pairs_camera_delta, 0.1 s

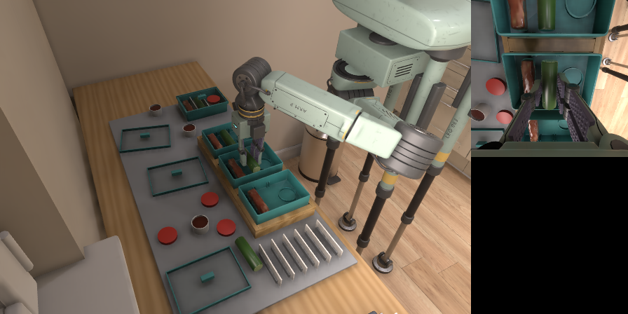R 38 1 933, 0 74 68, 90 -29 32, 25. Base. Camera 715, 0 -74 -67

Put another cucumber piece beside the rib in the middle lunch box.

position x=+0 y=+11 z=+10 rotation rx=+0.0 ry=-0.1 rz=+0.0 grip=-3 | base forward=+0 left=+0 turn_left=+0.0
